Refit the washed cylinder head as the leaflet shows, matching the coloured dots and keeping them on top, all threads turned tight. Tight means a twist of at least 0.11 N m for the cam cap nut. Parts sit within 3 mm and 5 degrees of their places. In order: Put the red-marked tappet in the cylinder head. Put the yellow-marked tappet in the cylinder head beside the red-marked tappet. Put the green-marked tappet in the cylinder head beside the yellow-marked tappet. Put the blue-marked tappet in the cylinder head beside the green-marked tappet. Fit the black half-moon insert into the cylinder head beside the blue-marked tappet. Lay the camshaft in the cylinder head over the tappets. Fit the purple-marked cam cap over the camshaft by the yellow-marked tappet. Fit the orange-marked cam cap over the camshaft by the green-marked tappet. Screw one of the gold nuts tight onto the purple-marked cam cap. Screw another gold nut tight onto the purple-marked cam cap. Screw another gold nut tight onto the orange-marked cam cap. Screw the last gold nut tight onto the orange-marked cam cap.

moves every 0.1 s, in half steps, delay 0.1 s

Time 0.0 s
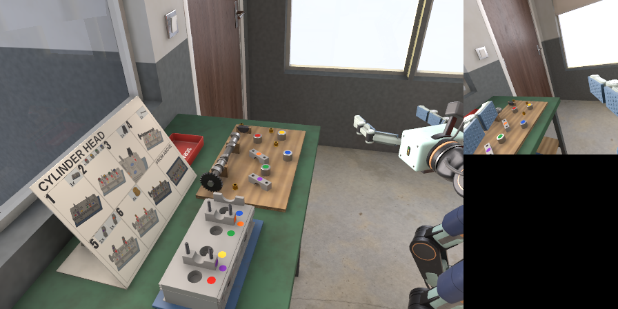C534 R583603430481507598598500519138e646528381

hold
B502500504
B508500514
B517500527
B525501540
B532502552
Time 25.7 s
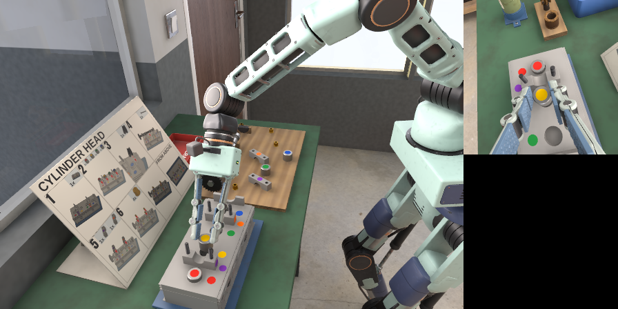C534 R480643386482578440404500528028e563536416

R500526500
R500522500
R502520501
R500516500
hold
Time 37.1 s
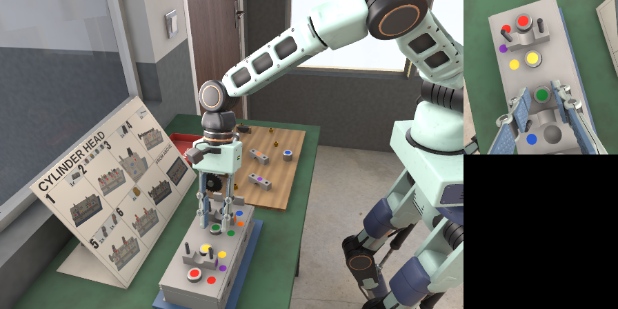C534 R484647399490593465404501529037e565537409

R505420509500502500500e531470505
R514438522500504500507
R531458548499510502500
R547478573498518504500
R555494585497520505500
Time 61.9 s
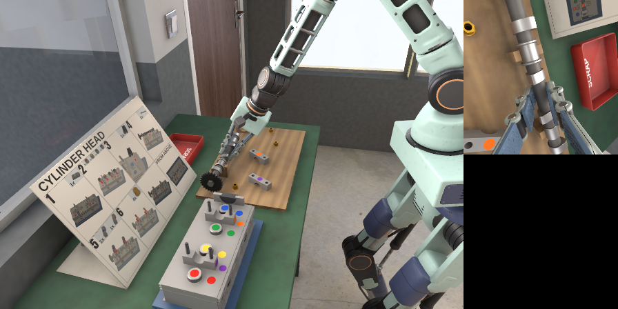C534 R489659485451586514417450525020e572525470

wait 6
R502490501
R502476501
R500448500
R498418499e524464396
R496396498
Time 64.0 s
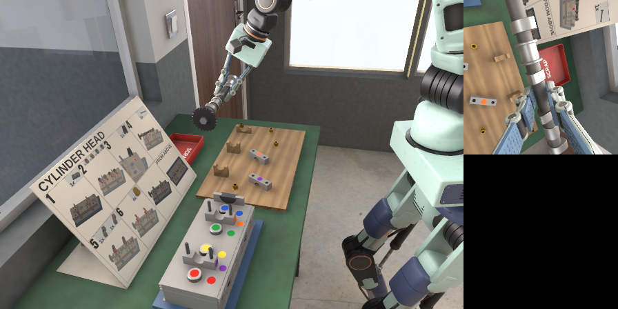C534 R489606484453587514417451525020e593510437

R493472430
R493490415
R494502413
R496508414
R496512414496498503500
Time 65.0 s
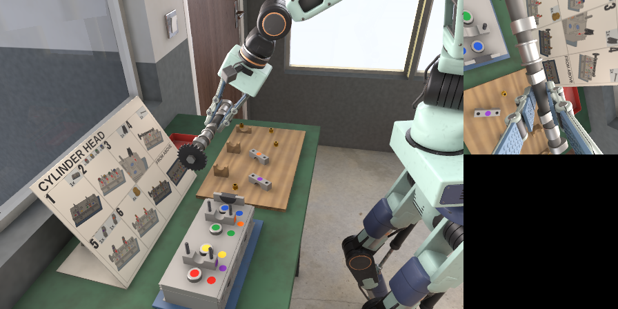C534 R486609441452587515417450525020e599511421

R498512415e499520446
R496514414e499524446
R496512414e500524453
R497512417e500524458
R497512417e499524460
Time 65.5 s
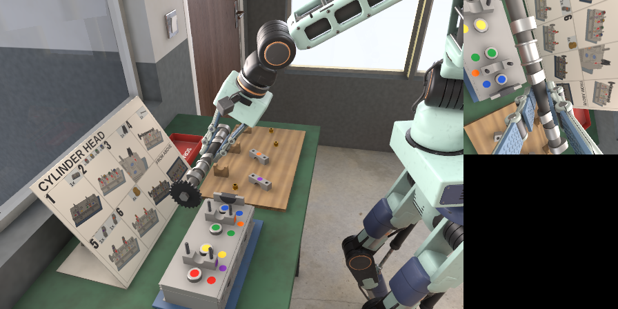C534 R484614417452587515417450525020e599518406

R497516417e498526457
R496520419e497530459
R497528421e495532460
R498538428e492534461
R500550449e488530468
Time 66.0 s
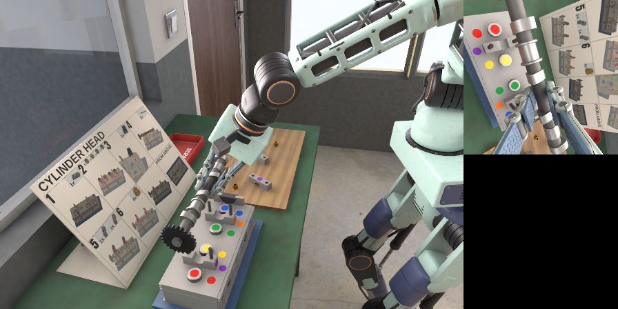C534 R483622395452587515417450525020e598527393

R501558474498498504500e484528477
R501554494e484520488
R504544502e483516494
R503528504e487508499
R504514502e492504498
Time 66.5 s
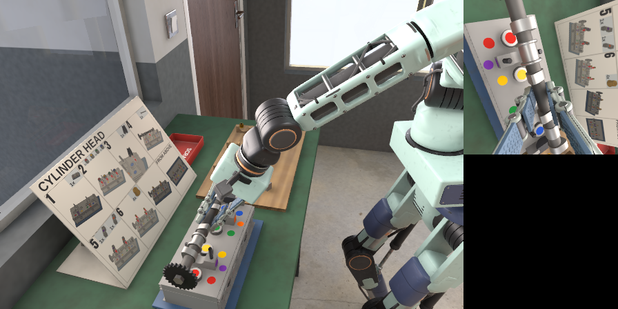C534 R482639390452586514417450524020e594535386

Re496500500
hold
hold
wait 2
R502490501
hold
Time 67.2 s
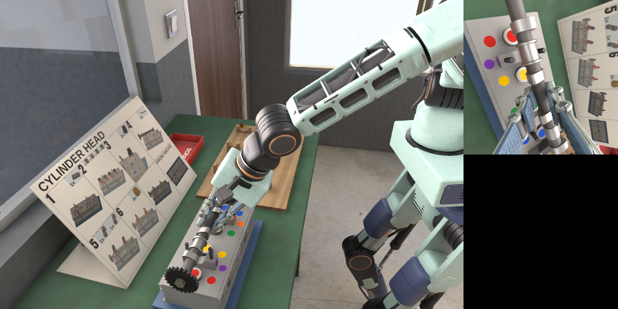C534 R483640390452586514417450524020e593536385

R503490499
hold
hold
R504502502497502501500
R503512504
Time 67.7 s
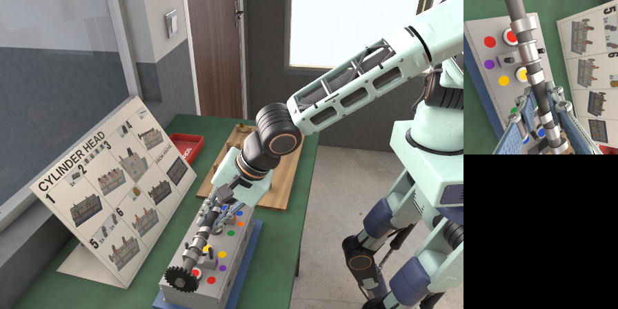C534 R483640390452586514417450524020e593536385

R503518504
R504516502
R504512500
R503510499
R504508500
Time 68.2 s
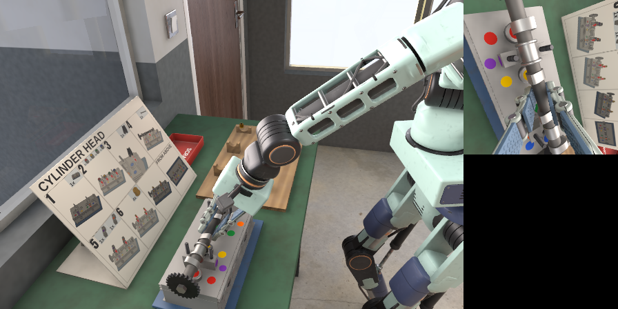C534 R483646390452587514417450525020e591538384

R502504501
R502500501
hold
R503492499
hold
R500498500500500500510
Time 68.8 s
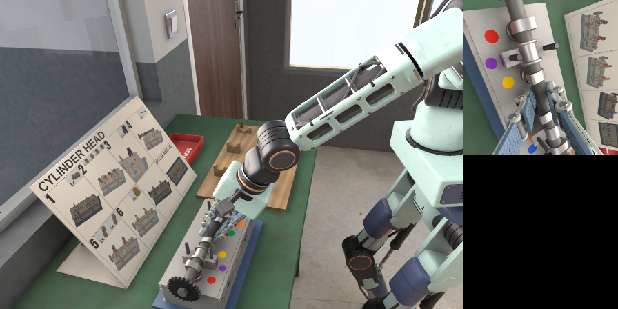C534 R483648390452587514417450525020e590539383

R500498500500500500508
hold
hold
hold
hold
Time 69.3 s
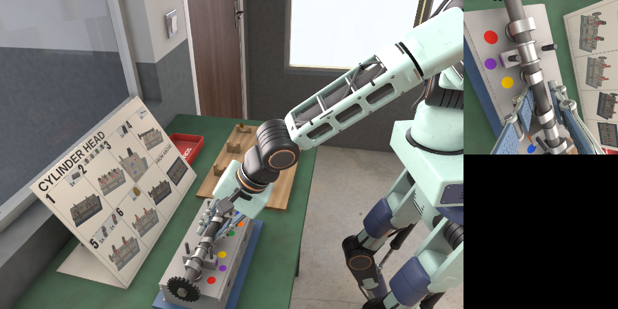C534 R483648390452587514417450525028e590539383

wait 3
R502502501
R500504500
R500502500
R500500500
hold
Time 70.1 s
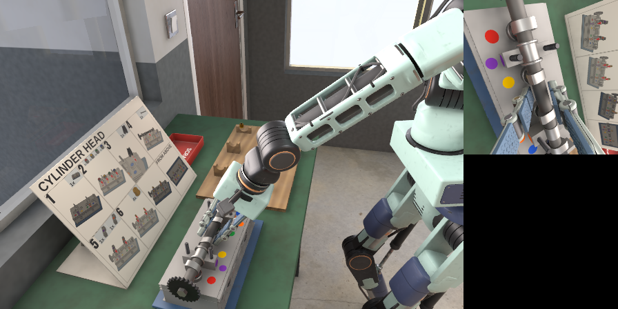C534 R483648390452587514417450525028e590539383

R503498499
R508486497
R516468494
R531444490
R543426489
R543428494498502499500
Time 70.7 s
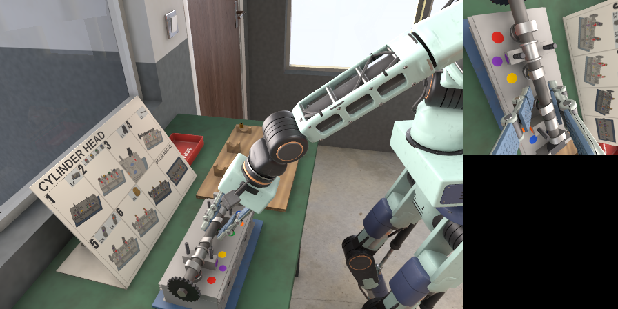C534 R487641389452587514417450525028e595535384

R539440507496502498540e544456534
R538462538489504499540e528444557
R540478565480508500540
R540494585474508499540
R535508594472508498535
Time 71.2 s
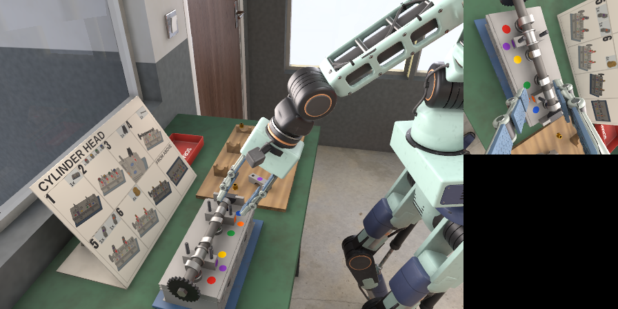C534 R498627396452587508418452532051e606521397

R531516599472510498500
R528518595473510496500e481464617
R528518591475508497500e483478598
R526518590476508495500e486488577
R526522592476508495500e481496560
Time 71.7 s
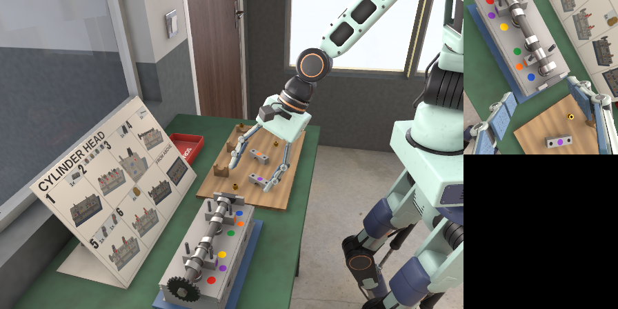C534 R507631421453588489421464550085e603508429

R527526594473508496500e471504544
R526528596471508495500
R524532595471508495500
R525540593472508494500
R525548589474508494500
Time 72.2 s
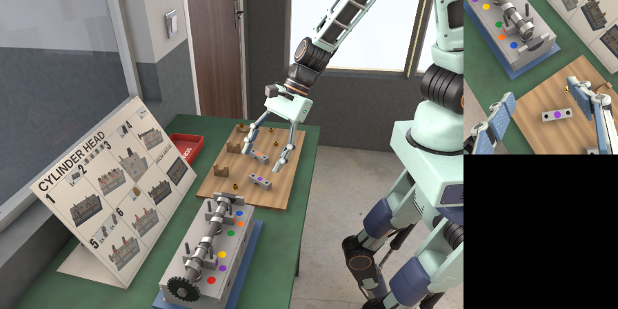C534 R514638447455584469424482563085e593510441

R521554574477508493500
R516556556481506493500
R509550533486504496500
R504536515
R502520505
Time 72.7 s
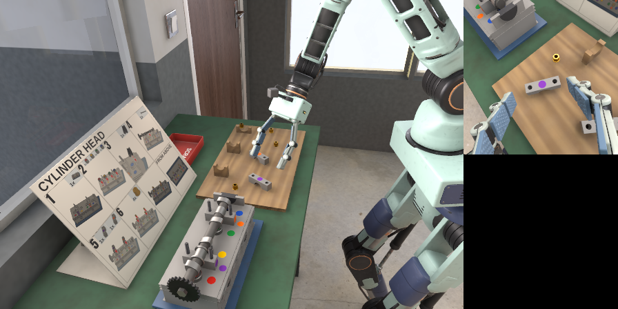C534 R519652465456578455428500569085e569523453

R502508501
hold
hold
hold
hold
R495508496
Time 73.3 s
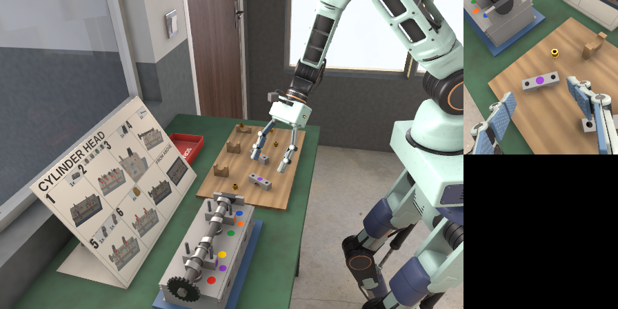C534 R519654465456578455428500570085e567525454

R490516489
R485526484
R484532482
R483530483500500500500
R484526486
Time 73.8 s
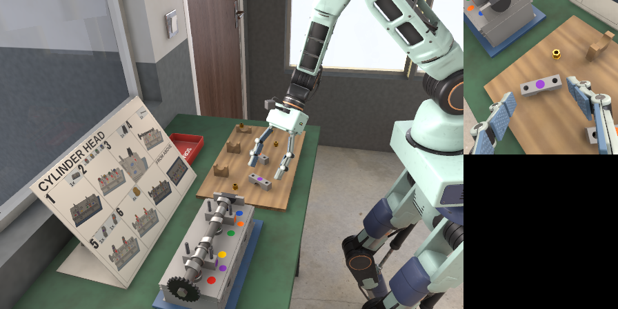C534 R516659462456578455428500569085e563528453

R489518490
R494512493
R497506496
hold
hold
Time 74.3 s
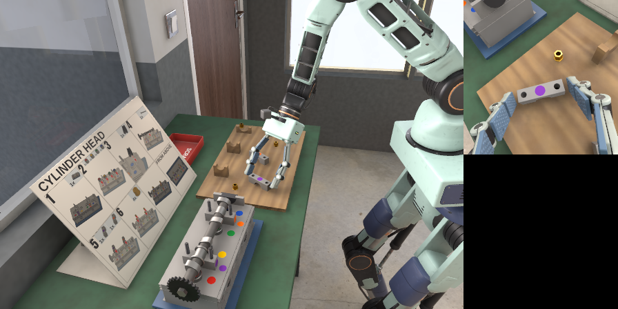C534 R513664460456578455428500569085e560532453

R500500500500500500476
hold
hold
hold
hold
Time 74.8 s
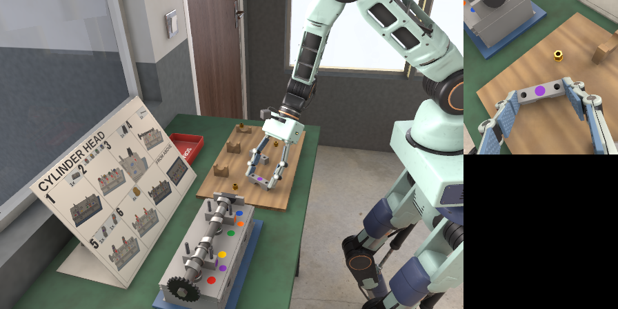C534 R513664459456578455428500569071e559532453

hold
hold
hold
R500484500
R501466498
R498448495500498500500
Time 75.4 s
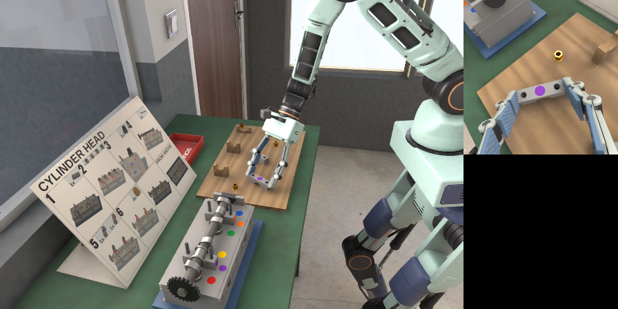C534 R513663460456578455428500569071e560531453

R494436489500496500500e545458479
R486430474500492500500e548458472
R479434455500490500500
R472444438501488498500
R466450427500486500500
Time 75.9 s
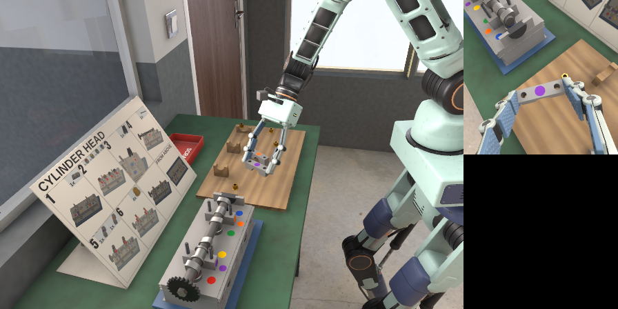C534 R511646454459578453425500566071e573520447

R463458419500486500500
R461466413500486500500
R460472411500486500500
R460474411499486502500
R460478411499486502500
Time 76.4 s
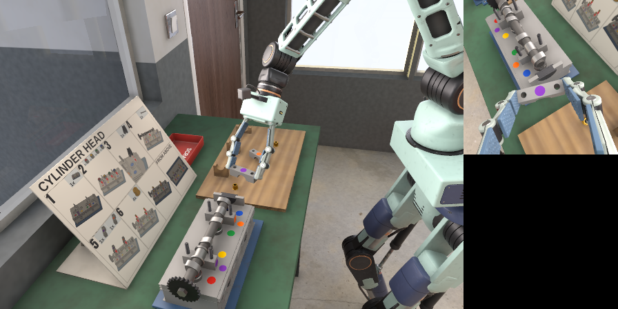C534 R501636431467579449416500555071e579517438

R460482411499486502500e488512464
R458482410499486502500
R459482408497486501500
R460482411497486501500
R460484411499486502500
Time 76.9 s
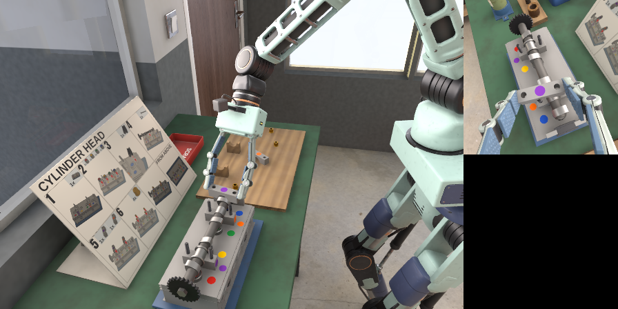C534 R490630406474579445410500543071e575520429

R459490408499486502500
R459498412497488501500
R466512427497490501500
R475524444496494503500
R488526470
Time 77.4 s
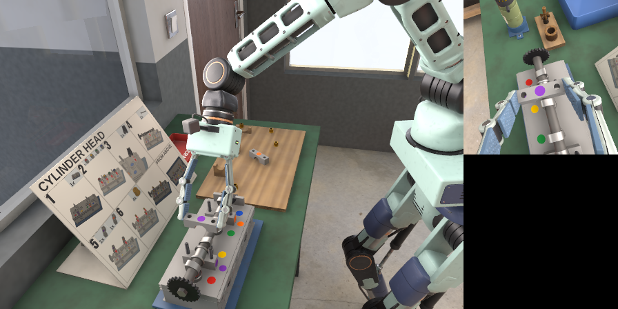C534 R479629382482579441405501531071e568529421

R496522489499498502500
R500514500
R499504502
hold
hold
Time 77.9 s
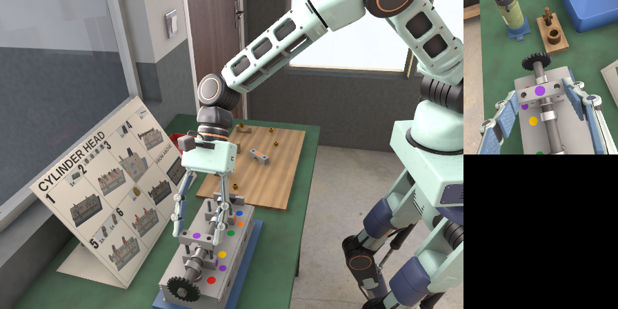C534 R478634378481578440404500529071e565532420

R500508500
R500516500501500498500e493512490
R500516500
R500514500
hold
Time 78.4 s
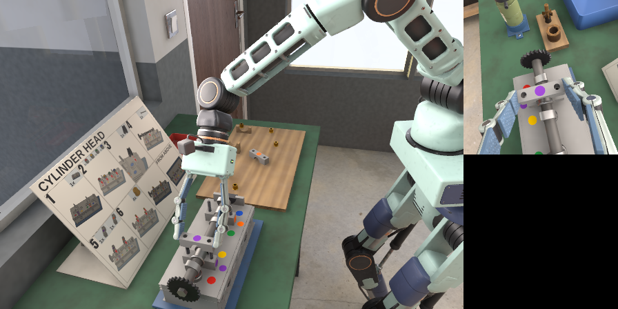C534 R477637378482578440404501529071e564534419

hold
hold
R500506500
R500514500
R500522500
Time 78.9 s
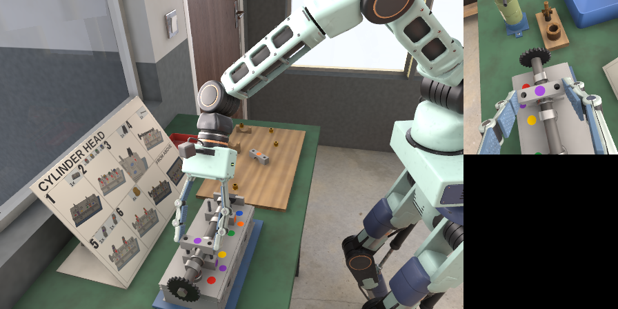C534 R478639378482578440404500529071e563534419

R499524502
R499520502
R500512500
R502506501
hold
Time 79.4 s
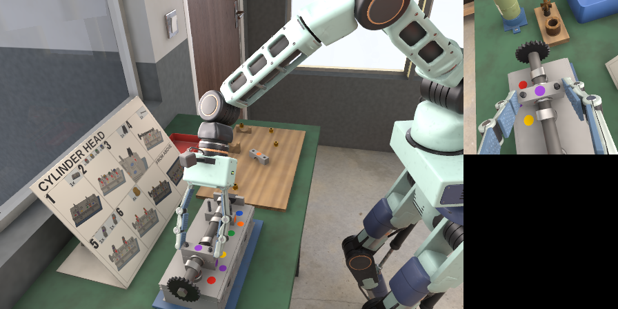C534 R477643378482578440404500529071e561536419

hold
R500500500500500500510
hold
R500500500
hold
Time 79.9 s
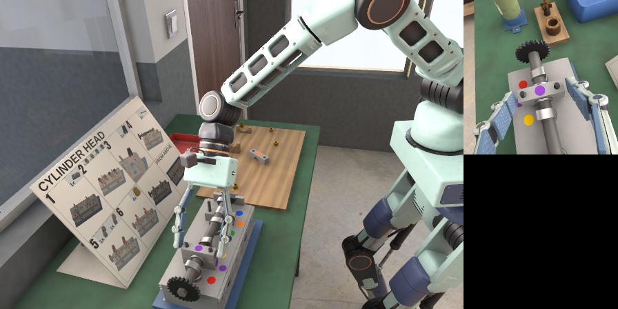C534 R478644378482578440404500529081e561536419

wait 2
R500484500
R500466500
R501446503
R504436511500500500505
R513444535500504500500
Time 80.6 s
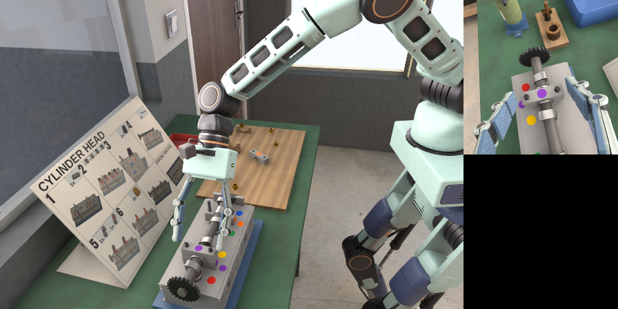C534 R478637379482578440404500529081e564533419

R524462562501506498500
R532480583501510498500
R533496595501512498500e527470528
R536506598503512499500
R536510597503512499500
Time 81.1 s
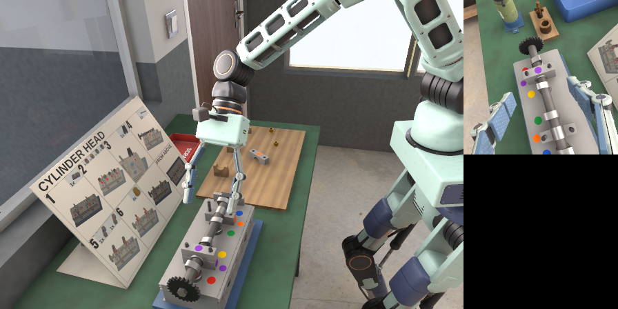C534 R484628396477578442407500537086e572524426

R536512597501514498500
R536512597501514498500
R536512597503514499500
R535512596503514499500
R535512596501512498500
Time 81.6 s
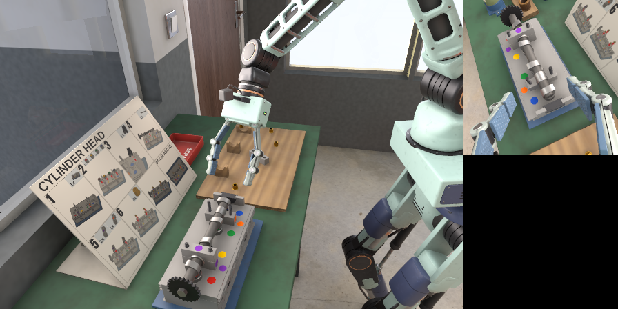C534 R494631423470579447413500549086e577518436

R536512597501512498500e502496525
R535512594501514498500
R536512592500514500500
R535512596500514500500
R534512598500514500500
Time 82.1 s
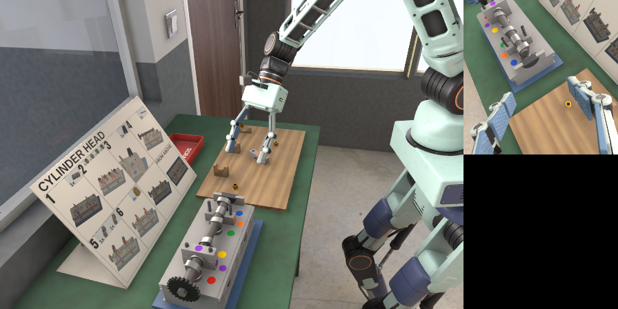C534 R504634449463579451420500560086e578517444

R536516597500514500500
R535518596500514500500
R535520594500512500500
R534526593500512500500e472524542
R533536590497514501500e465532546
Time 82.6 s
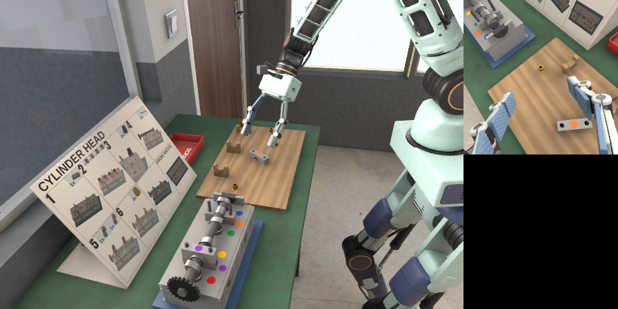C534 R514638476457579456428500569086e575519455

R531544585497514501500e465538552
R526550567500510500500
R518554546500506500500
R507544523500504500500
R504530511
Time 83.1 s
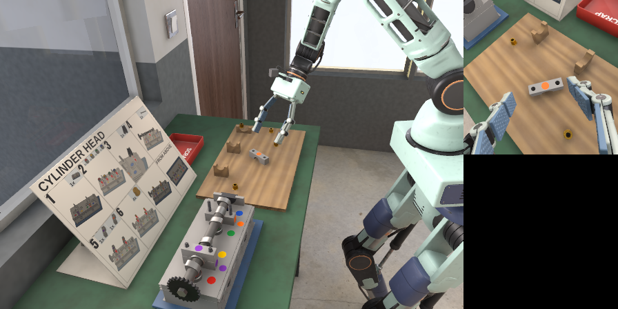C534 R521650496452577459435500576086e566529469

R502514501
hold
hold
hold
R495508496
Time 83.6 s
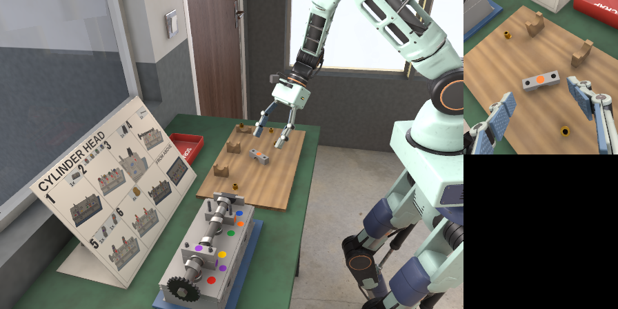C534 R521654497451577459436500577086e564532471

R489516490
R480526486
R479530484502498501500
R481530484
R484526488500500500500
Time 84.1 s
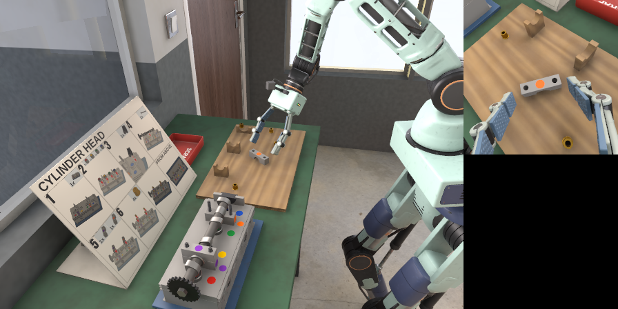C534 R518659494452577459435500576086e561535471

R487518490
R491512491
R495506496
hold
hold
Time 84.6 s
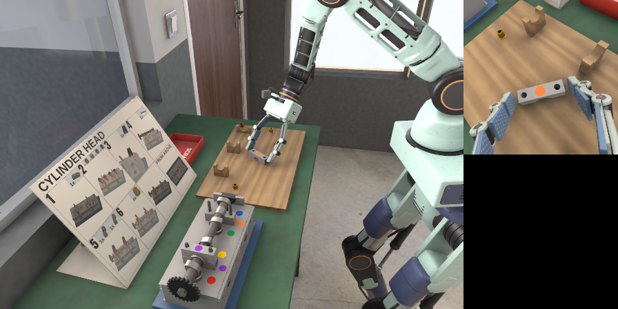C534 R515664492452577459435500576086e558538471

R500500500500500500475
hold
hold
hold
hold
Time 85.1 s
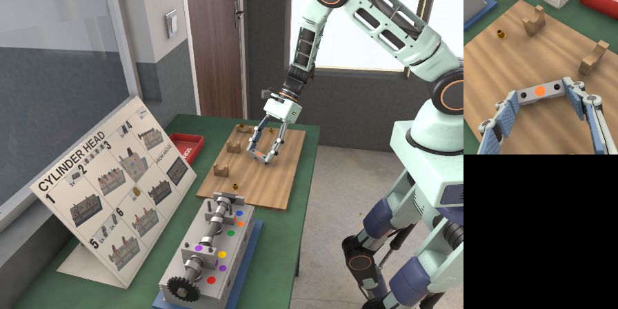C534 R515664492452577459435500576071e558538471

hold
hold
hold
R500484500
R500466500
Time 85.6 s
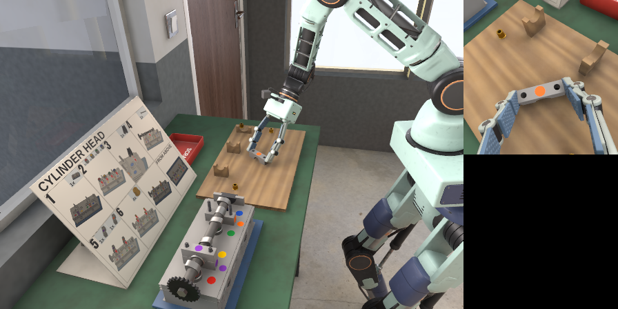C534 R515664492452577459435500576071e558538471

R500444500e524464478
R499428497e533456471
R496426485500496500500e537454469
R490432469500492500500e537458464
R479442446500486500500
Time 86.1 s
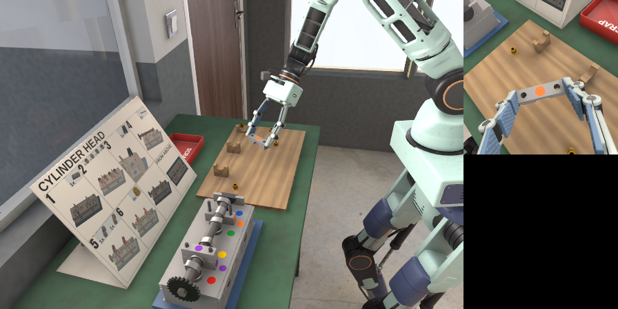C534 R514647490452578459434500575071e566528464

R473452426501482498500
R469460415501482498500
R467466410501482498500
R468474408500480500500
R467478405500480500500
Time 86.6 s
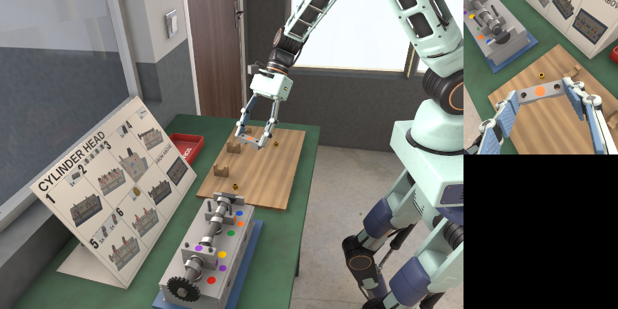C534 R507635468461579453423500564071e573520452

R469480406500480500500
R469482406499480502500
R467482405499482502500e499502464
R468480403497482501500
R467482405497482501500
